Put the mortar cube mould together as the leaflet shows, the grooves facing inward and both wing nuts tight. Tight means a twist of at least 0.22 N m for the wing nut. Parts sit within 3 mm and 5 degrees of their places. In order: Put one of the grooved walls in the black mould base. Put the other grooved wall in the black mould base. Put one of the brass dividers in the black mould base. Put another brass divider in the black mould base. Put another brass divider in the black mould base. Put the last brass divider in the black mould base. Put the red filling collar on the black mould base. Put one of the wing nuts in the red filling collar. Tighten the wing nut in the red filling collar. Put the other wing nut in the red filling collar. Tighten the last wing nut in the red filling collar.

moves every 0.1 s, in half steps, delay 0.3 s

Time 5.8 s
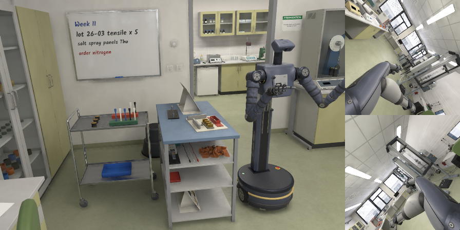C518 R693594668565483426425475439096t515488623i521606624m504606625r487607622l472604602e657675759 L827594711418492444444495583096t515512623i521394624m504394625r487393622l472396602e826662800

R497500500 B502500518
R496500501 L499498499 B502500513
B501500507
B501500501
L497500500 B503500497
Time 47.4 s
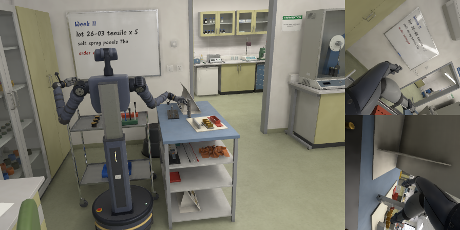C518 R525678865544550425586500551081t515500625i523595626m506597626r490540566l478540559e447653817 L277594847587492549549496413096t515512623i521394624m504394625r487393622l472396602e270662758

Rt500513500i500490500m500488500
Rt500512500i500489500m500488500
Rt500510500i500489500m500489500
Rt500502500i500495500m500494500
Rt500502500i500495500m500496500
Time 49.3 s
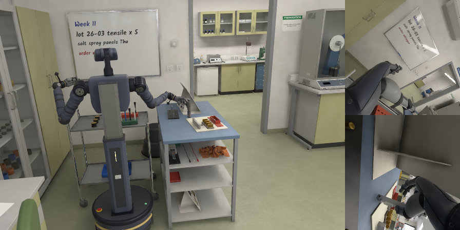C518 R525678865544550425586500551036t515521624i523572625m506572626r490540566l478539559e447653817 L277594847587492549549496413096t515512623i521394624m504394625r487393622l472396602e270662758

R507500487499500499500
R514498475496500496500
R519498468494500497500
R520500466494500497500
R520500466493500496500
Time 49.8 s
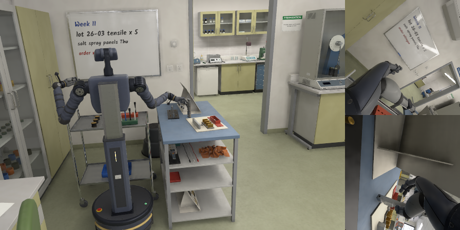C518 R527678863545548425586500551036t515521624i523572625m506572626r490540566l478539559e447655816 L277594847587492549549495413096t515512623i521394624m504394625r487393622l472396602e270662758

R519498468493500496500
R516498470494500497500
R514500475494500497500
R507500484
hold
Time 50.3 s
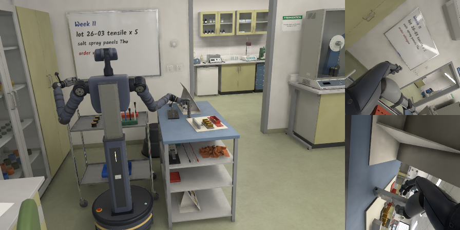C518 R532678854546542422586500551036t515521624i523572625m506572626r490540566l478539559e449659810 L277594847587492549549496413096t515512623i521394624m504394625r487393622l472396602e270662758

R500500500
hold
hold
Rt500504500i500497500m500495500
Rt500505500i500496500
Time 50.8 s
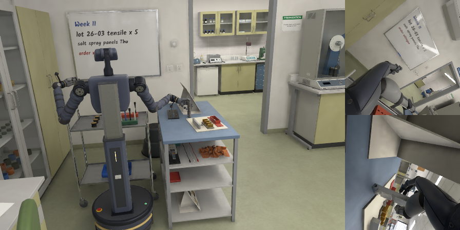C518 R533678852547541421586500551036t515521624i523572625m506572626r490540566l478539559e450660809 L277594847587492549549495413096t515512623i521394624m504394625r487393622l472396602e270662758

Rt500505500i500496500m500494500
Rt500504500i500496500m500494500
Rt500504500i500496500m500494500
Rt500504500i500496500m500494500
Rt500504500i500496500m500494500
Rt500504500i500496500m500494500
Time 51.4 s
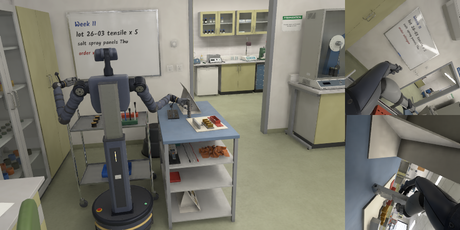C518 R533678852547541421586500551024t515527624i523567625m506564626r490540566l478539559e450660809 L277594847587492549549495413096t515512623i521394624m504394625r487393622l472396602e270662758

Rt500504500i500496500m500499499
Rt499500500i500496500
Ri500496500
Ri500495500
Rt501511497i500497499m499495498r500500499
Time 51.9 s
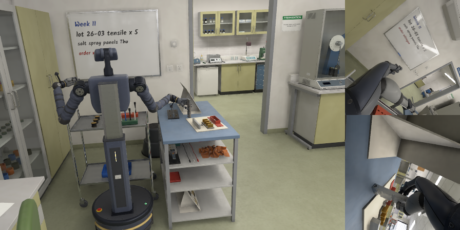C518 R533678852547541421586500551014t515531625i523561625m507560626r490540566l478539559e450660809 L277594847587492549549495413096t515512623i521394624m504394625r487393622l472396602e270662758

Rt502522493i499493497m499490496r500500497l501501498
R500500497t503530488i498489495m499487494l501501497
Rt503527489r500500497
R501500499500502500500t502519494i498491497m500490496r500500497l501501498
Rt502518494l501501498
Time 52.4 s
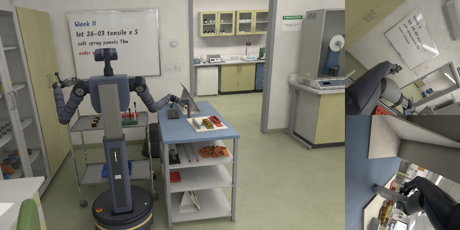C518 R533678852547541421586500551011t515533624i524559625m506559625r490540564l479539558e450660808 L277594847587492549549496413096t515512623i521394624m504394625r487393622l472396602e270662758

Rr500500497l500500498
Rl500500498
R500500497t503521492i498490496m499489495r500501497l500500498
Rt502519494i499491497m499490496l500501498
Rr500501498l500501498
Rr500501498l500501498
Rt502521492i498490496m499489495
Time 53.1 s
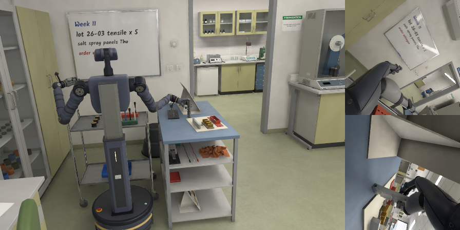C518 R533678852546541421586500550011t515533624i524559625m507559625r490541558l478541552e450660809 L277594847587492549549495413096t515512623i521394624m504394625r487393622l472396602e270662758

Rt503524490i498489495m499488494r500501499
Rt503526489i497487495m499486493r499501499
R501498499
R501494499
R501486499t503522492i499489496m498488495r500501500
R499478499t502524490i498488495m498487494
R499466499t501525490i498487495
R497456500
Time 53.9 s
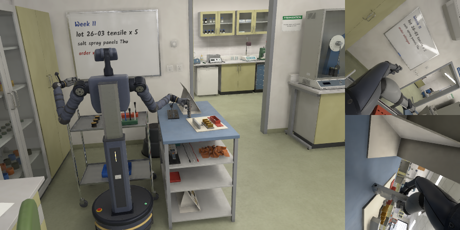C518 R533677852546541421586501550010t517534624i523559625m508559625r490542556l478541551e450660809 L277594847587492549549495413096t515512623i521394624m504394625r487393622l472396602e270662758

R497450500t498526490
R499454501501500499500
R496470504506502503500
R490486507511504506500t497525489
R486494508513506507500
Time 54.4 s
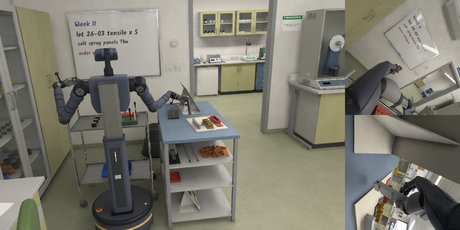C518 R533668852546541421586500550010t519534624i523560625m507558625r490543556l478541551e450659810 L277594847587492549549496413096t515512623i521394624m504394625r487393622l472396602e270662758

R484494510517506509500
R482494513521506510500
R480494514525508511500t496525490
R479492515528510514500
R477494517531510514500
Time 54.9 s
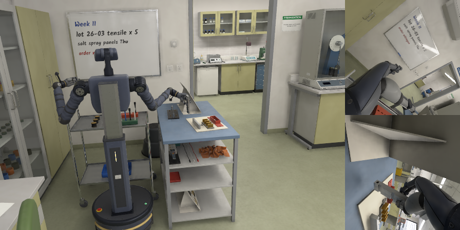C518 R530667855538556426589500546010t519534624i523560625m507558625r490543556l478541551e448657814 L277594847587492549549496413096t515512623i521394624m504394625r487393622l472396602e270662758

R476494515532512513500
R476494515530512513500
R476492515531510511500
R476494515534510511500t496525489
R476494515534510511500
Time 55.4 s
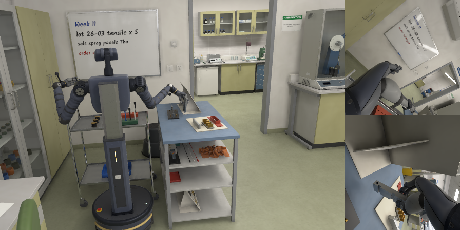C518 R523668860522579443593500537010t518533624i523560625m507558625r490543556l478542551e443653818 L277594847587492549549495413096t515512623i521394624m504394625r487393622l472396602e270662758

R476494515532512510500
R474496514532512510500
R474496514532510510500
R476496513532510507500
R476498513532512507500t500525490i498489495m498485492
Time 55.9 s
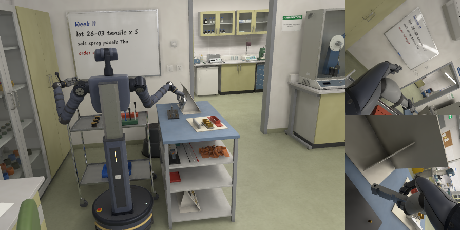C518 R516669865508595469596500527010t514534624i523559625m507559626r490543556l478541551e437653820 L277594847587492549549495413096t515512623i521394624m504394625r487393622l472396602e270662758

R476500513532512507500
R476500513534510506500
R476500513534510506500
R474502511534510506500
R474506511534510503500t502525490i499490496
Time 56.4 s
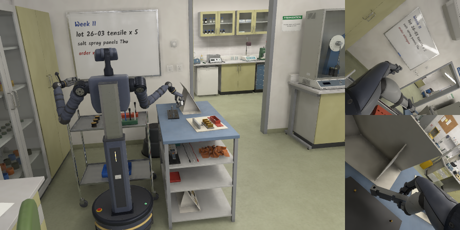C518 R510671871500600500599500517010t513534624i523558625m506559626r490543556l478541551e428654819 L277594847587492549549495413096t515512623i521394624m504394625r487393622l472396602e270662758

R476510510531510503500e478528469
R477510511530510502500e489536460
R480514508527510502500e493536456
R484530507521506502500t504525490e504538451
R492546503511502500500e519538448
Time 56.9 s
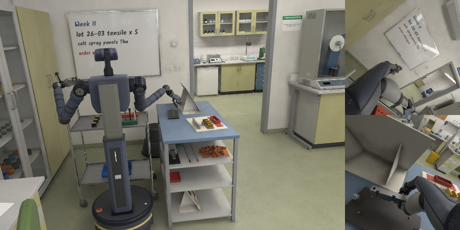C518 R503675876498595531600500507010t513533624i523558624m506559626r490543556l478541551e421660812 L277594847587492549549495413096t515512623i521394624m504394625r487393622l472396602e270662758

R496544499e526532455
R500528497501500501500e526522466
R500510497e516512482
hold
hold
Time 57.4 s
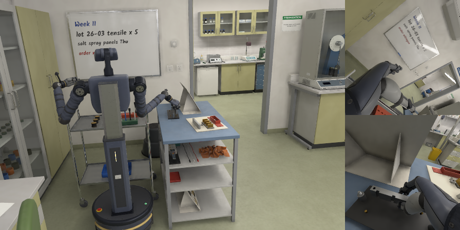C518 R501686877498591540600500504010t513533624i524558624m506559626r490543556l478541551e425669800 L277594847587492549549495413096t515512623i521394624m504394625r487393622l472396602e270662758

hold
hold
hold
R500492497
R499490496t505525490m499484491
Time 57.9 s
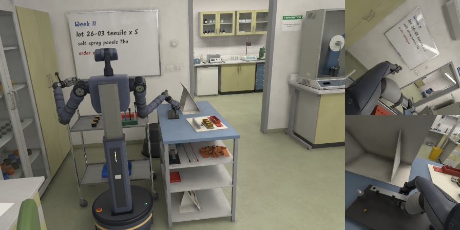C518 R501687877498591541600501504010t513533624i524558624m506559626r490543556l478541551e426669799 L277594847587492549549495413096t515512623i521394624m504394625r487393622l472396602e270662758

hold
hold
hold
R499494499501500499500
R499494499501502496500e501504493
R497494500503504494500e504506487
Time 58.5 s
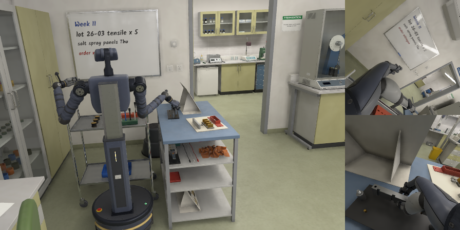C518 R501686877497591540600501504010t515533624i524559625m505558625r490543556l478541551e426669799 L277594847587492549549495413096t515512623i521394624m504394625r487393622l472396602e270662758

R499498499e510506487
R499502499e513508487
R500504497e516508487
R499504499e516506487
R497506497e514506486
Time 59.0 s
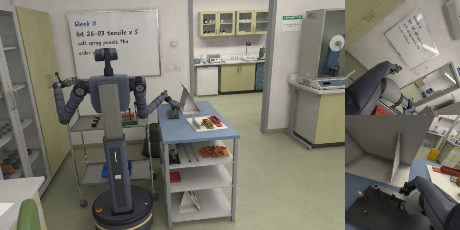C518 R501687877501591542600498502010t515533624i524559625m505558625r490543556l478541551e428671796 L277594847587492549549495413096t515512623i521394624m504394625r487393622l472396602e270662758

R497510497e514506486
R499494499e494498506
hold
R500496500
hold
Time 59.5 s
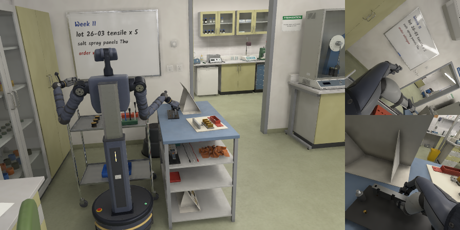C518 R501688877501591542600497503010t516533624i524559625m505558624r490543556l478541551e430672795 L277594847587492549549496413096t515512623i521394624m504394625r487393622l472396602e270662758

hold
hold
R499490499
R499486499t502526490i498489496m501486493e511500497
Re513502496
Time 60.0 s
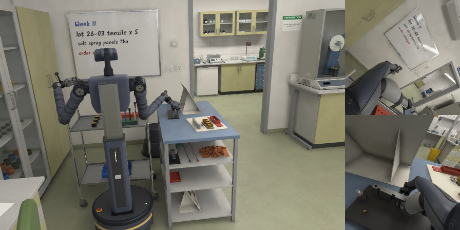C518 R501687877501591542600498503010t515533624i524559625m505558624r490543556l478541551e430672795 L277594847587492549549496413096t515512623i521394624m504394625r487393622l472396602e270662758

R500488497
hold
R500490497
hold
hold
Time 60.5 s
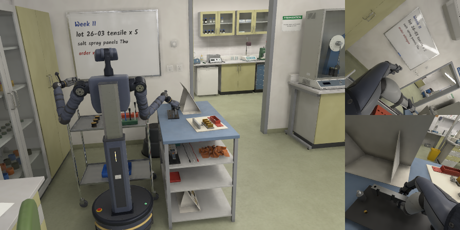C518 R501687877501591542600498503010t515533624i523558624m507558625r490543556l478541551e431672794 L277594847587492549549495413096t515512623i521394624m504394625r487393622l472396602e270662758

R500492497500502500500
R500492497497502503500e514498500
R500496497e521500496
R500500497e518502490
R500504497e517504489
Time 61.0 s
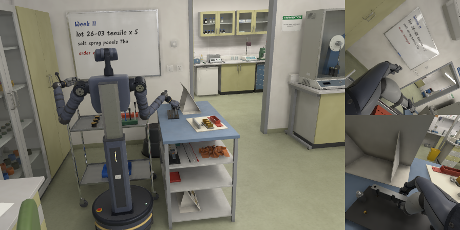C518 R501686877501591541600499502010t515533624i523558625m507558625r490543556l478541551e433672795 L277594847587492549549496413096t515512623i521394624m504394625r487393622l472396602e270662758

R500502497500500500500e516504490
R497502497e516504490
R500504497e516504487
R500504497e517502489
R499502499t504527489e517502489
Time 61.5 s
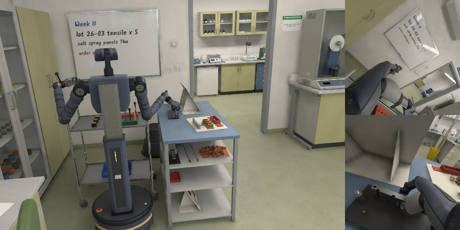C518 R501688877500592540600500502010t515533624i523558625m507558625r490543556l478541551e437673792 L277594847587492549549495413096t515512623i521394624m504394625r487393622l472396602e270662758

R500502497e516502490
R500502497e516502490
R499500499e511502492
R500498497e507500496
hold
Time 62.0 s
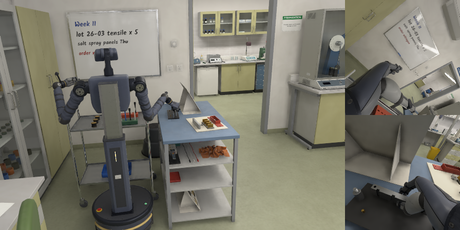C518 R501691877500592540600500502010t515533624i523558625m507558625r490543556l478541551e442674788 L277594847587492549549495413096t515512623i521394624m504394625r487393622l472396602e270662758

hold
hold
R499494499
hold
hold
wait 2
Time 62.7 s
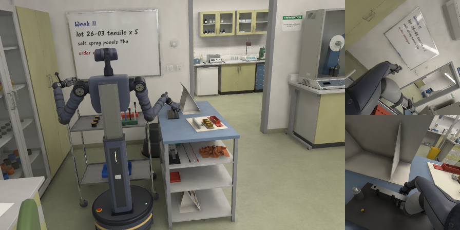C518 R501691877500592540600499502010t515533624i523558624m507558625r490543556l478541551e442674788 L277594847587492549549495413096t515512623i521394624m504394625r487393622l472396602e270662758

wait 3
R499498499t503519493i499493498m498490495
R499500499t501506499i500498500m499497499e507500496
Rt500499500i500501500m500501500e513500493
Rt500498500i500502500m501502500
Rt500497499i500503499m501503499
Rt500496500i500504500m501505500
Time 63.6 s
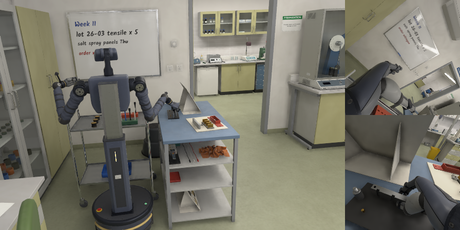C518 R501691877500591540600499502013t515531625i524559625m507559625r490543556l478541551e444674787 L277594847587492549549496413096t515512623i521394624m504394625r487393622l472396602e270662758

Rt500493500i500508500m500509500r500500503l501498503
Rt500495500i500507501m499507501r500497506l501498506
Rr500499504l500499504
Rr500497504l500500502
R500496500i500501500r500498503l500500502
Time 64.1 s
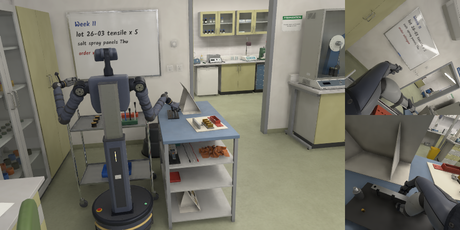C518 R501691877500591540600499502026t515526625i524566625m508567625r490543558l479540553e444674787 L277594847587492549549496413096t515512623i521394624m504394625r487393622l472396602e270662758

R500480500r500498503e517498500
R501458499r500500502e523494503
R506438492l500500502e518492510
R511428477r500501501
R524436448497498500500r500501501
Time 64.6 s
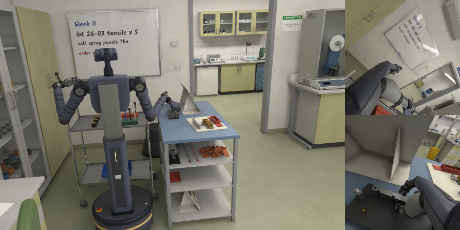C518 R501687877500592540600499502030t515524624i524569625m507569626r490539564l478539558e446673787 L277594847587492549549496413096t515512623i521394624m504394625r487393622l472396602e270662758

R539454420497494500500r500501501l501500501
R549472401497494500500
R553484394497494500500e533508431
R553492394496494501500
R554496393497494500500
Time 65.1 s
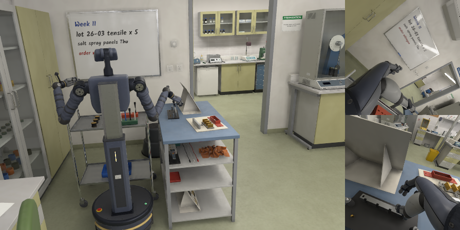C518 R509672860499592539600499504030t515524624i524569625m507569626r490540566l479539559e453673781 L277594847587492549549495413096t515512623i521394624m504394625r487393622l472396602e270662758

R553500391497494500500
R550502391497494500500
R553502391497494500500
R553506391497494500500e514492427
R551510393496494499500e512488427
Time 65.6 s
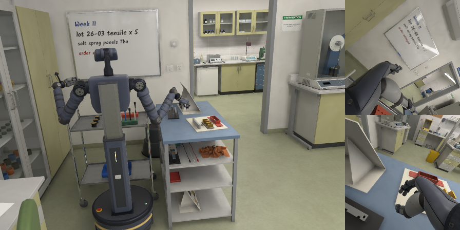C518 R524671830496593536599500511030t515524624i524569625m507569626r490540566l479539560e458675761 L277594847587492549549496413096t515512623i521394624m504394625r487393622l472396602e270662758

R553512394496494499500
R550518397497494500500
R544524405497496500500
R537534421497496500500
R530542439
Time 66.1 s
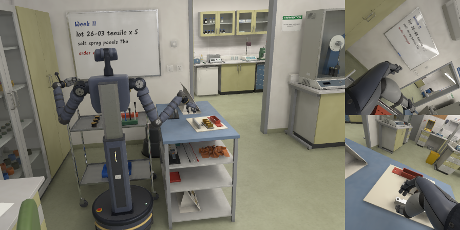C518 R538674801494594533599500517030t515524624i524569625m507569626r490540566l479539560e460672742 L277594847587492549549496413096t515512623i521394624m504394625r487393622l472396602e270662758

R517542466
R506532489499500499500
R500518497
hold
hold
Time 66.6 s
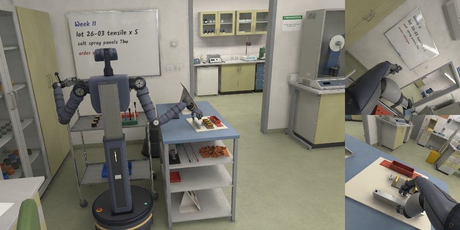C518 R545684787494595532598500519030t515524624i524569625m507569626r490540566l479539560e458671735 L277594847587492549549496413096t515512623i521394624m504394625r487393622l472396602e270662758

hold
hold
R500500503
R500502503
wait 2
R500502500i500499500m500498500
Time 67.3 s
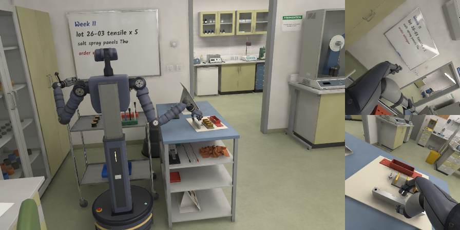C518 R545685787494595532598500519030t515524624i524569625m507569626r490540566l479539560e457671735 L277594847587492549549496413096t515512623i521394624m504394625r487393622l472396602e270662758

R501516501t500505500i500495500m500494500
R501532501501498501500
R501536501i500495500m500494500
R500532500t500504500i500495500m500494500
R499520499t500504500i500495500m500494500
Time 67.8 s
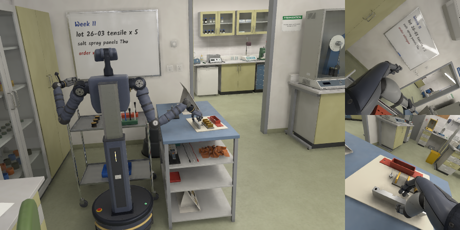C518 R545689788493595532598500520023t515527624i524566625m507564626r490540566l479539560e456672736 L277594847587492549549496413096t515512623i521394624m504394625r487393622l472396602e270662758

Rt500504500i500495500m500494500
Rt500504500i500495500m499499499
Rt500503499i499498499m499496498
R499500501t501512496i499494498m499492496r500500498l500500498
Rt502521492i498490495m499487494r500500497
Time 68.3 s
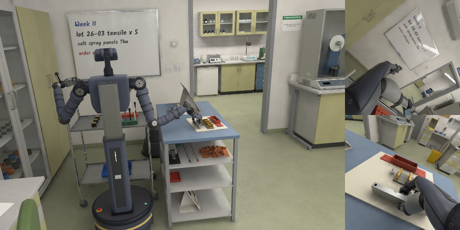C518 R545693787493594532598500520013t515532625i524560626m507560626r490540566l479539560e455672736 L277594847587492549549496413096t515512623i521394624m504394625r487393622l472396602e270662758

R500496500t503523491i498488495m499486493l501500497
R500492500m499486494r500500497
R500476500r500500497l501500498
R499454499i498489496l500500498
R500428500r500500497l500500498
R496410504
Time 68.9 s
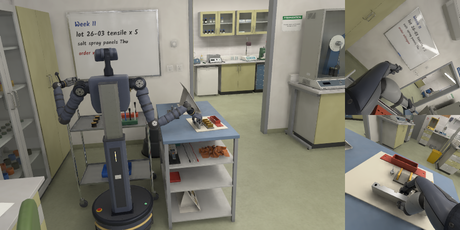C518 R545692788493595532598501520011t515533624i523559625m506558626r490540562l479540556e455672736 L277594847587492549549496413096t515512623i521394624m504394625r487393622l472396602e270662758

R481412527r500501497l500501498
R464430552500502500500
R450450575500504500500
R442464589500504500500r500501498l500501498
R437476593500504500500
